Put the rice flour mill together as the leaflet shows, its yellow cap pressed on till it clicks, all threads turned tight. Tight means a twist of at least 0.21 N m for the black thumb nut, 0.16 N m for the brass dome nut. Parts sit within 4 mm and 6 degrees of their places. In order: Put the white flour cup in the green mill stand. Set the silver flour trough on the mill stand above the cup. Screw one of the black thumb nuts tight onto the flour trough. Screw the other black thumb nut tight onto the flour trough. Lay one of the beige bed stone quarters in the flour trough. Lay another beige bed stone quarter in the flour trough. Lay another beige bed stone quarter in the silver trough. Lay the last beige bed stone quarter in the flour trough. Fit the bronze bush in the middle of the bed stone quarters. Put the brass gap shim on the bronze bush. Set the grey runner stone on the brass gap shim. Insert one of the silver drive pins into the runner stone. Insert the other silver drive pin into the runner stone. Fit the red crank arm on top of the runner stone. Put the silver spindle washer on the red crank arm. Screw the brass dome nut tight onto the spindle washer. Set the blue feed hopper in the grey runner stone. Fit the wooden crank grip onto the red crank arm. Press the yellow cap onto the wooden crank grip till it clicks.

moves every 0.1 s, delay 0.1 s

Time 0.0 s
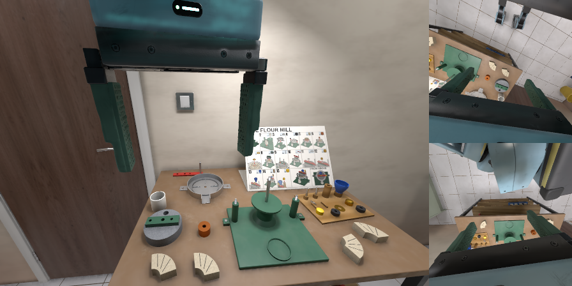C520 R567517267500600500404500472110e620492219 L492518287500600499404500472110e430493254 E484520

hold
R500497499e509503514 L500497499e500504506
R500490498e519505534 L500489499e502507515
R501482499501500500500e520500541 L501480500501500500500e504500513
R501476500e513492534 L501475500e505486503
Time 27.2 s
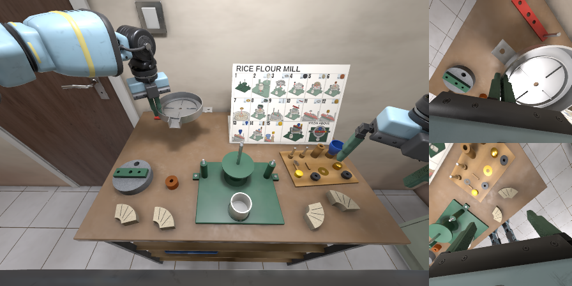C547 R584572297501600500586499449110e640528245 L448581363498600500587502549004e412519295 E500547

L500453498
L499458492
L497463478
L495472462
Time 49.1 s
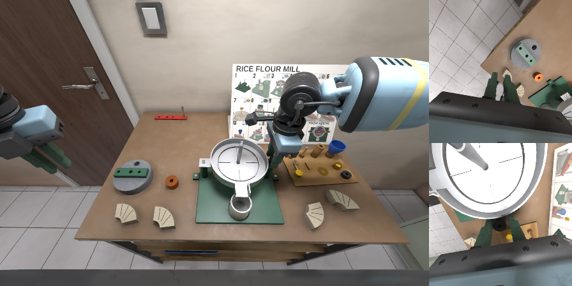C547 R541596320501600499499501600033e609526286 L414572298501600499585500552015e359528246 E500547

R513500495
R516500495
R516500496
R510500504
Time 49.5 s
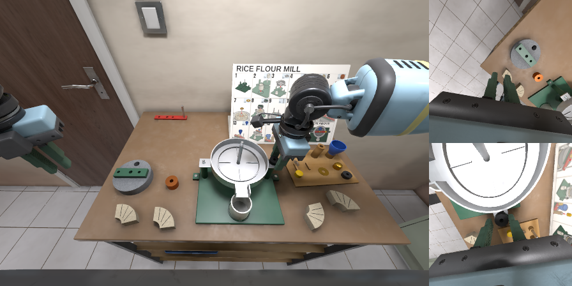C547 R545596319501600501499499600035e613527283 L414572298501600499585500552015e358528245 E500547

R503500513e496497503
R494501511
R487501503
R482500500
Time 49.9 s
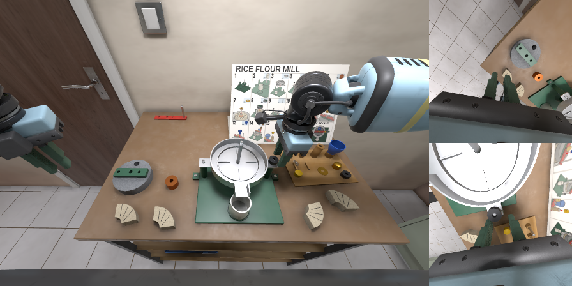C547 R547596322502600499499501600035e612527283 L414572298500600499585500552015e358528246 E500547

R482500501
R488500497
R496500492
R506500492
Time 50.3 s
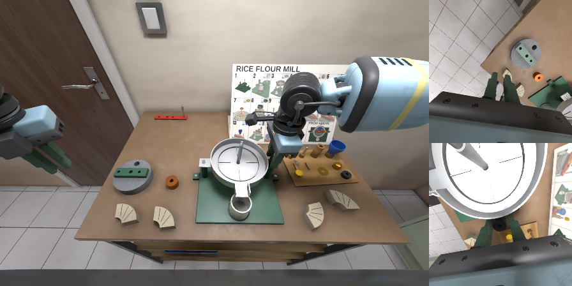C547 R541596320501600499499501600033e609526286 L414572298500600499585500552015e359528246 E500547

R514500496
R517500496
R516500496
R510500504
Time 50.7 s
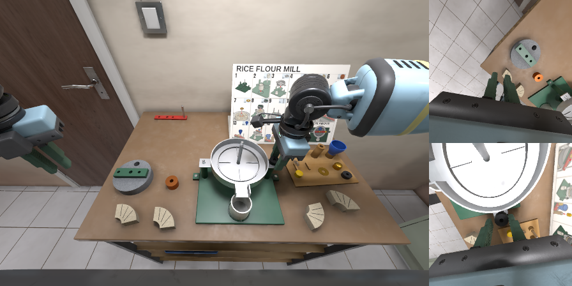C547 R545596319501600501499499600034e613527283 L414572298501600499585500552015e358528246 E500547

R503500513
R494500511
R487501503
R482500500
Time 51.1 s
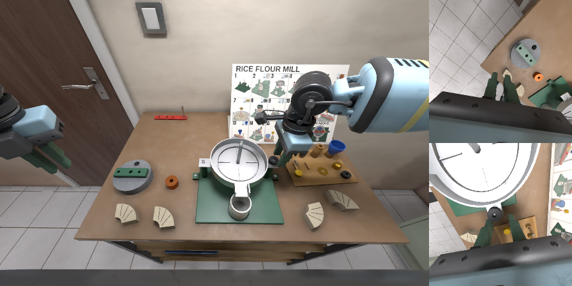C547 R547596322502600499499501600035e613527284 L414572298500600499585500552015e358528246 E500547

R482500502e490497507
R488500503e493495504
hold
hold
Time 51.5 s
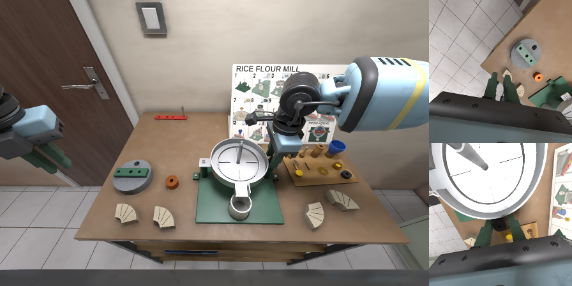C547 R541596321501600499499501600034e609526286 L414572298500600499585500552015e358528246 E500547

hold
R500500497
R502500492
R507500492
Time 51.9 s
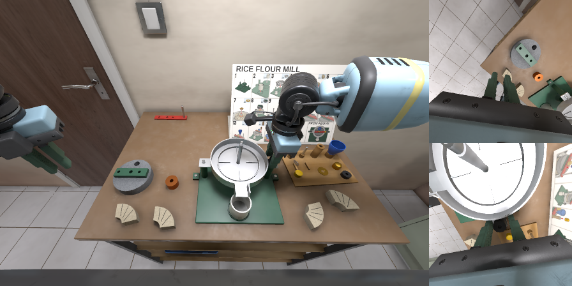C547 R541596320501600500499501600033e609526286 L414572298500600499585500552015e358528246 E500547

R513499496
R516500496
R516500496
R511500504
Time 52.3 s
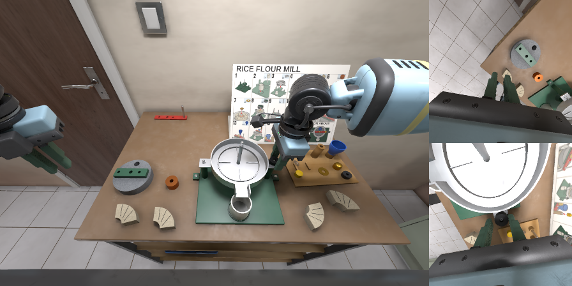C547 R545596319501600501499499600035e613527283 L414572298501600499585500552015e358528246 E500547

R503500513
R494500511
R487501502
R482500500
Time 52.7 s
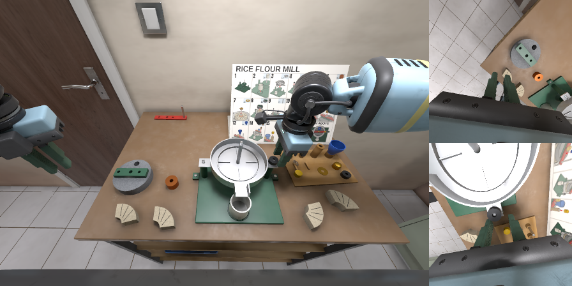C547 R547596322502600499499501600034e613527284 L414572298500600499585500552015e358528246 E500547

R482500501
R488500497
R496500492e502496498
R506500492e507496494
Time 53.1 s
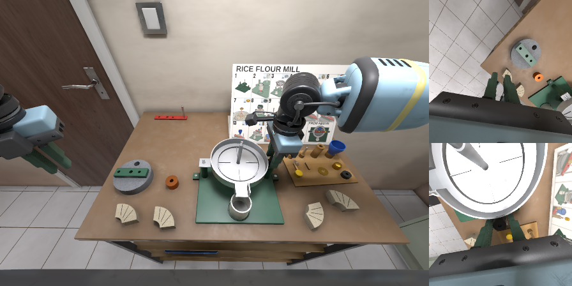C547 R541596320501600499499501600033e609527286 L414572298500600499585500552015e359528246 E500547

R513499496
R516500496
R516500496
R511500504
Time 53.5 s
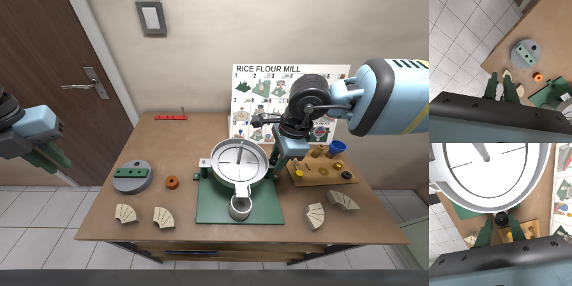C547 R545596319501600501499499600035e613526283 L414572298501600499585500552015e358528246 E500547

R503500513
R494500511
R487500502
R482500500
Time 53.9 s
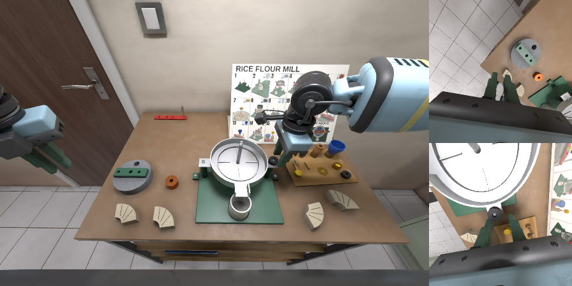C547 R547596322502600499499501600034e613527284 L414572298500600499585500552015e358528246 E500547

R482500501
R488500497
R496500492
R506500492
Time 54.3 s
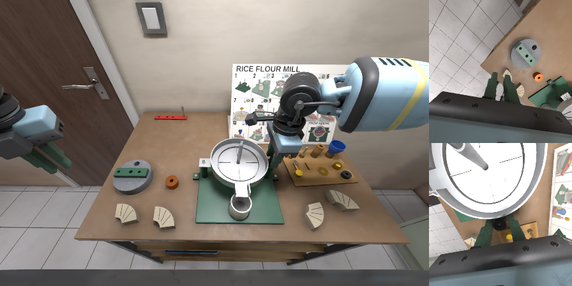C547 R541596320501600499499501600033e609527286 L414572298500600499585500552015e359528246 E500547

R514500496
R517500495e512498491
R516500496
R511500504
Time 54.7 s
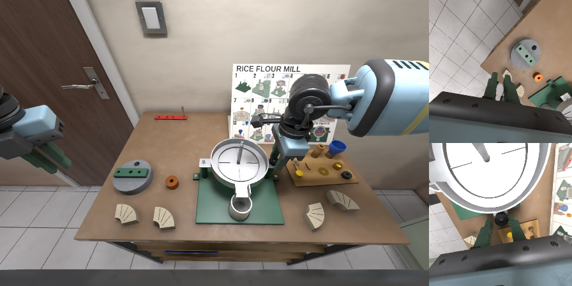C547 R545596319501600501499499600035e613527283 L414572298501600499585500552015e358528245 E500547

R504500513
R494500511
R488501502500496500500
R485500496501475501500
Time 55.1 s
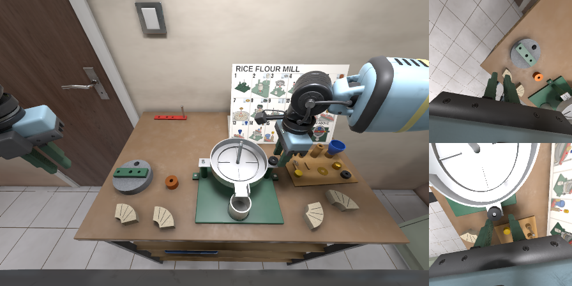C547 R547596322502600499499501600034e612527284 L414572298500600499585500552015e358528246 E500547

R484500494501457501500e495501504
R491501496500468500500e497498502
R498500498500488501500e499498500
R502500499500498501500
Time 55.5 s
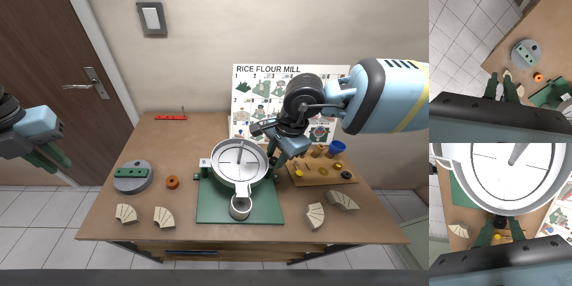C547 R543596320502600500457501590033e611527285 L414572298501600499585500552015e359528246 E500547

hold
hold
R499500500500500500467
hold
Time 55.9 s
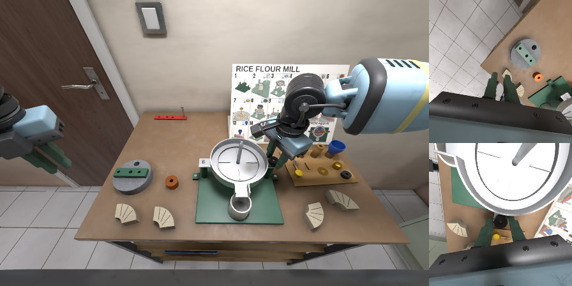C547 R543596320501600500456500590033e611527285 L414572298500600499585500552015e358528246 E500547

hold
hold
R500500500500502500500
R500500500500510500500
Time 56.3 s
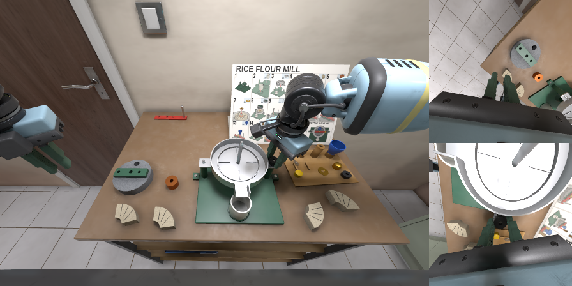C547 R543596320501600500455500590027e611527285 L414572298500600499585500552015e358528246 E500547

R500500500500517500500
R501500500500514500500
hold
hold
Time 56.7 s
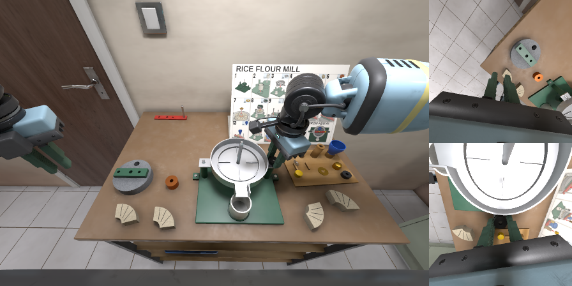C547 R543596320501600500471500596026e611527285 L414572298500600499585500552015e358528246 E500547

R500500500500503500500
R500500500500505500500
R500500500500505500500
hold
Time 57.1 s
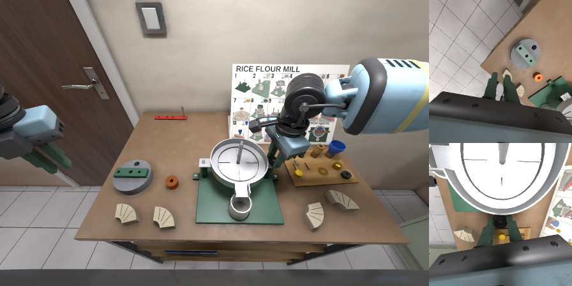C547 R543596320501600500475500597026e611527285 L414572298500600499585500552015e358528246 E500547

hold
R500500500500501500510
R500500500500501500507
hold
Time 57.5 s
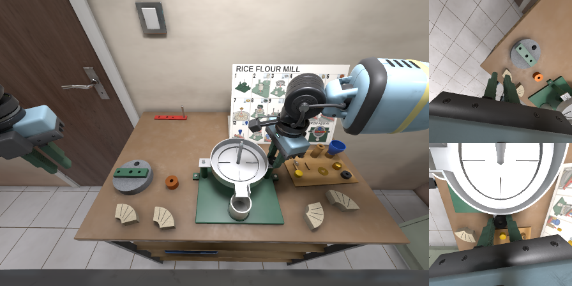C547 R543596320501600500476500597028e611527285 L414572298500600499585500552015e358528246 E500547

R500499500
hold
hold
hold
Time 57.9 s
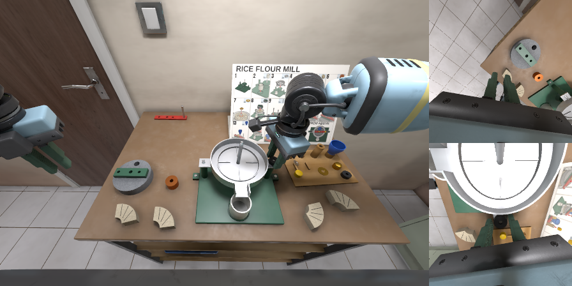C547 R543596320501600500477500597033e611527285 L414572298500600499585500552015e358528246 E500547

hold
R500490500
R501481500
R508478500500504500500
R518481499500509500503
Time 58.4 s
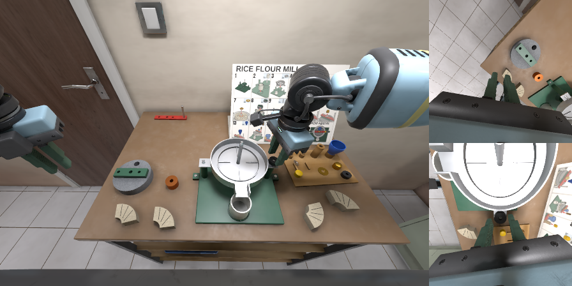C547 R543590320501600500478500598033e611525284 L414572298501600499585500552015e358528246 E500547

R531490500500517500500
R543501500500524500500
R552507500500528500500e529505471
R556507500500530500500
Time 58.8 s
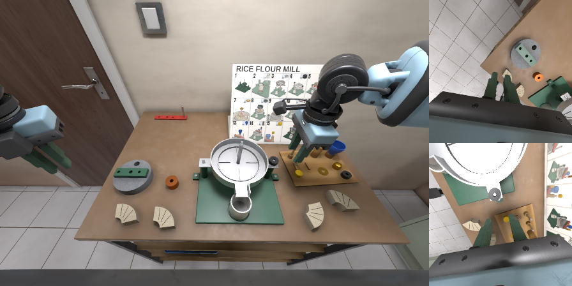C547 R559588320501600500506500600036e620525276 L414572298501600499585500552015e358528246 E500547

R557506500500531500500
R557507500500531500504
R557507500500531499500
R556507501500531499500e516509473
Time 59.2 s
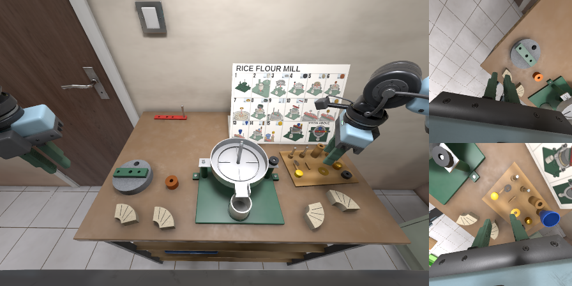C547 R584590320501600500551499586040e632529262 L414572298501600499585500552015e358528246 E500547

R554507501500529500500e513508476
R550507500500527500500e511509478
R536509499500520500500
R522508500500512499503
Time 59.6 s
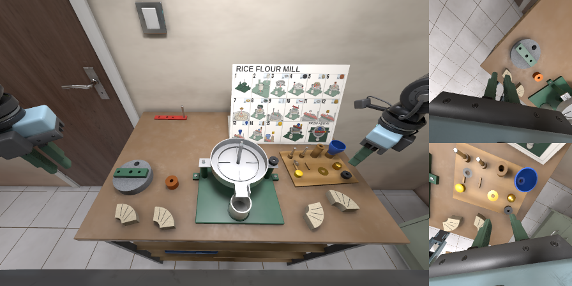C547 R606594320501600500582499557040e639534251 L414572298501600499585500552015e358528246 E500547

R510507501500505499500
R503506501
R500504500500500500500
hold
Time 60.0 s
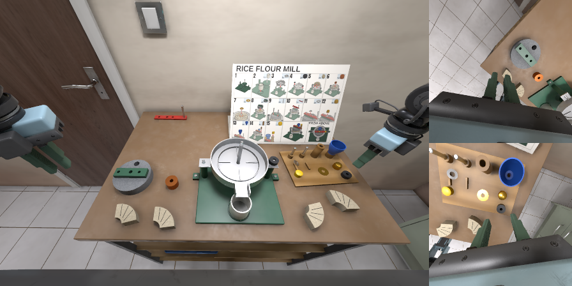C547 R610596320501600500586499551043e640535248 L414572298501600499585500552015e358528246 E500547

R499500500
hold
hold
hold
R501510501500494500500
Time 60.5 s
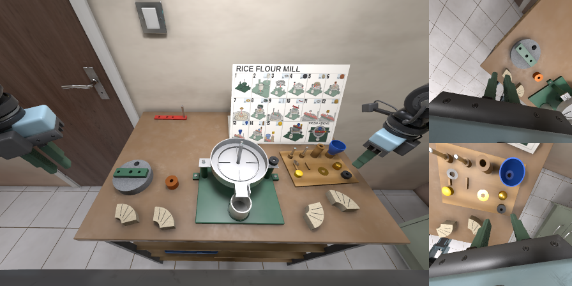C547 R610597320501600500586499551043e640535249 L414572298500600499585500552015e358528246 E500547

R502521501500489500500
R502529500500491500500
R501531501
R501529500500499500500
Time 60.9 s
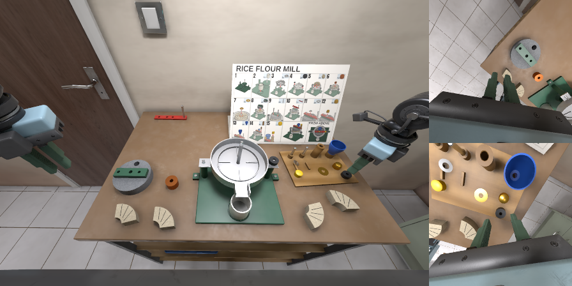C547 R611606320501600500580499560043e640537249 L414572298500600499585500552015e358528246 E500547

R501524500
R500517500
R500510500
R500504500
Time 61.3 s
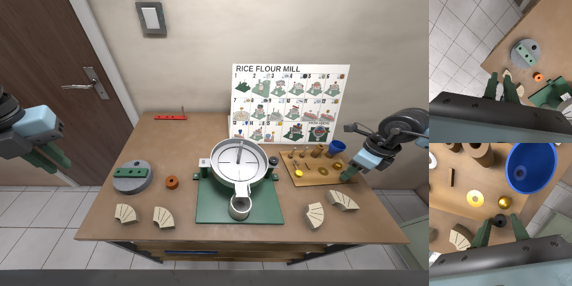C547 R611615321501600500579499561043e639540251 L414572298500600499585500552015e358528246 E500547

Re500496500
hold
hold
R500500500500500500479
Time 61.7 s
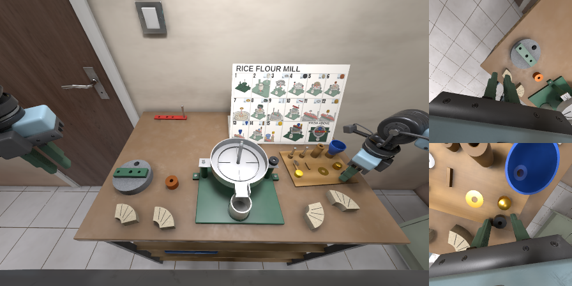C547 R611616321501600500579499561043e639539251 L414572298500600499585500552015e358528246 E500547

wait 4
R500500500500500500495
hold
hold
R500490500
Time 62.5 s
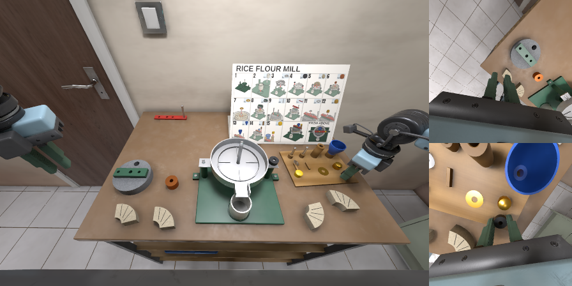C547 R611616321501600500579499561026e639539251 L414572298500600499585500552015e358528246 E500547

R498478500
R493467500
R486463499500499500500
R476468499500493500500
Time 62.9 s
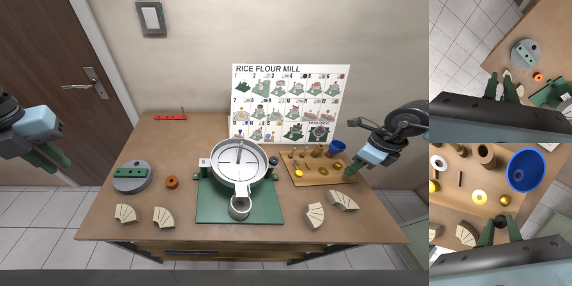C547 R610607321501600500579499561026e639538250 L414572298500600499585500552015e358528246 E500547

R465474500500486500500
R453478501500482500500e488486521
R445479500499481500500e484483527
R442479500499481500500e481481529
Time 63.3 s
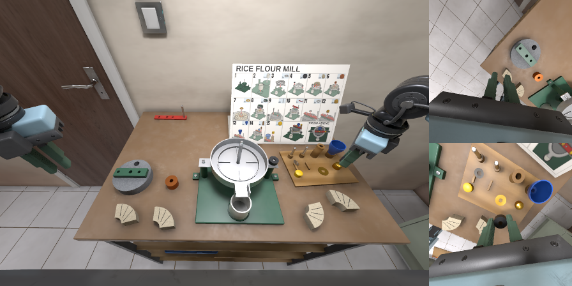C547 R595595321501600501567499574026e636533255 L414572298500600499585500552015e358528246 E500547

R442479500500481500500e478482530
R441478500500481500500e475483531
R443480499500481500500e472483530
R442479500500481501500e467481530
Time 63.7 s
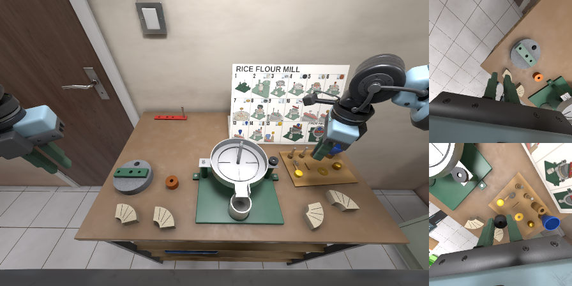C547 R569586321502600501544499590026e627525269 L414572298500600499585500552015e358528246 E500547

R441478500500481501500
R442478500500481500500
R442479500500481500500
R441479501500481500500e454484524
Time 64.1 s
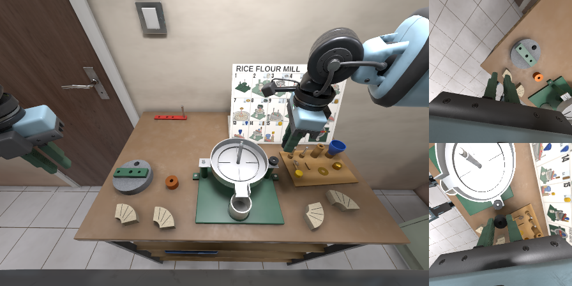C547 R544577320501600501516499599026e611518281 L414572298500600499585500552015e358528246 E500547

R442479501500481500500e451485521
R442478500500481501500e450488518
R443480500500481501500e450491515
R444480500501479500500
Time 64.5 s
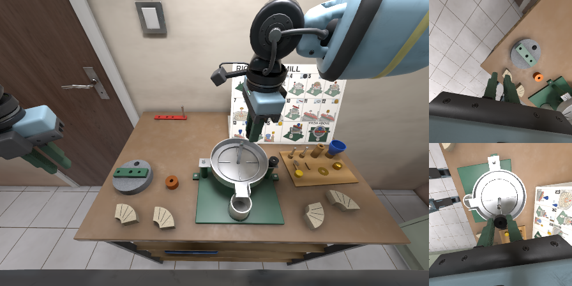C547 R518567320501600500487500599026e590511291 L414572298500600499585500552015e358528246 E500547

R448486500500479500500
R456500500500484501500
R465516500500491501500
R479530501500496500500
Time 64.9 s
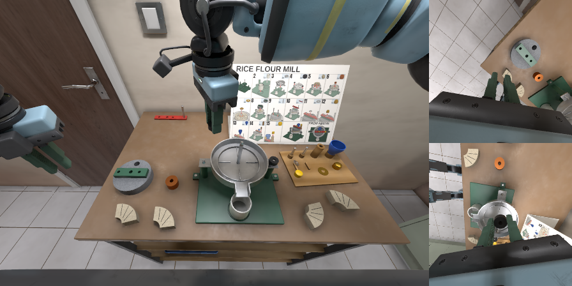C547 R496562320501600501459500591026e570511296 L414572298500600499585500552015e359528246 E500547

R491538501
R498537500e501515505
R500530500e501512504
R500519500e501507502
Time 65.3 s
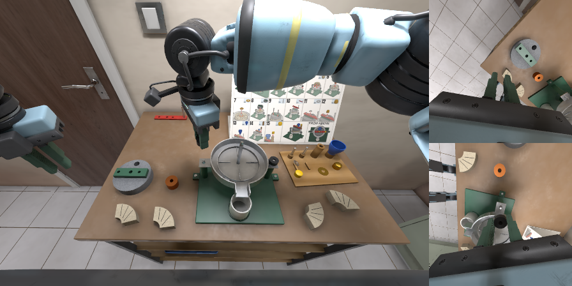C547 R489577320501600501456500590026e564517298 L414572298500600499585500552015e358528246 E500547

R500510500
R500505500
R500500500
hold
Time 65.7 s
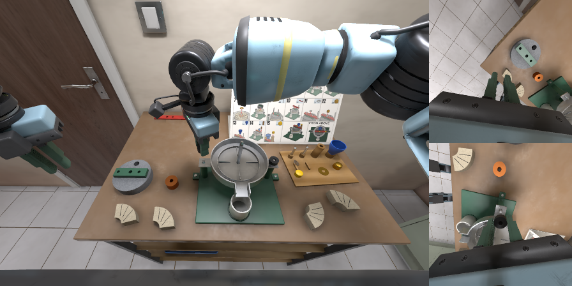C547 R489582320501600501456500590026e564519299 L414572298501600499585500552015e358528246 E500547

hold
hold
R500506500
R500512500
R500517500
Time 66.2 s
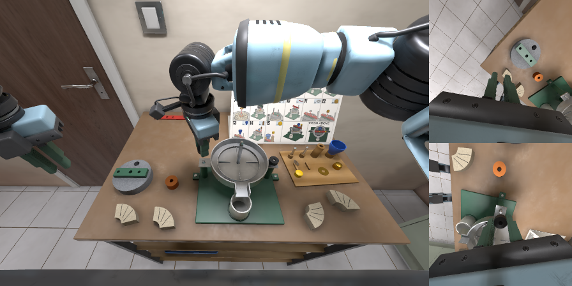C547 R489584320501600501456500590026e564520299 L414572298500600499585500552015e358528246 E500547

R500517500500500501500
R501515500
R501511501
R500506500
